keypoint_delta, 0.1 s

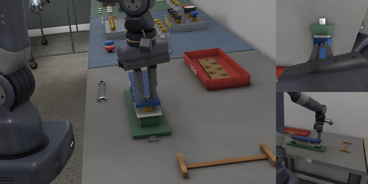R -12 365 1006, 0 100 0, -93 1 -38, 19. Base. Camera 454, -3 34 94, 100 9 0

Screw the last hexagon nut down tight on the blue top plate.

R500500500500499500500499499
